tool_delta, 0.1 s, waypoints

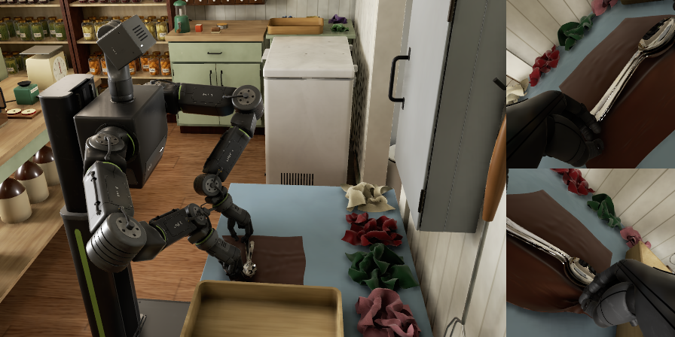R -90 886 1056, 0 100 0, 99 0 -12, 0, tips 15 42 101, 20 46 104, 7 47 104, -8 36 47, -18 35 43. L -68 903 1235, -4 100 0, -99 -4 13, 6, tips 13 -31 103, 20 -50 104, 5 -50 104, -8 -34 55, -18 -33 50. Base. Camera 1675, -1 47 88, 100 3 0

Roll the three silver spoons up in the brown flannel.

R500500500501500500500t502517490i498489495m498489494r500500500l500499501 L500498500500500499494t500498501i500504501m500506501r499500500l500500501 B500500500
